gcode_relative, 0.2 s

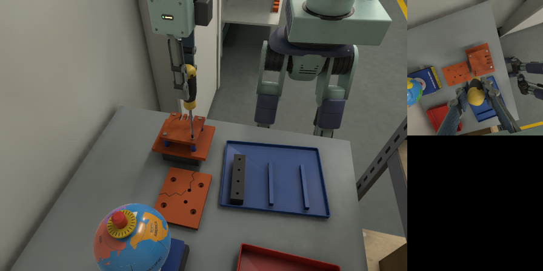R 484 -349 262, 1 -1 -100, -99 14 -1, 32. Base. Camera 902 -241 589, -65 -12 -75, -14 99 -3

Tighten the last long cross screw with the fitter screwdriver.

G91 G1 X-1.9 Y0.3 Z0.0 A0.4 B-0.3 C-22.6 S23.0
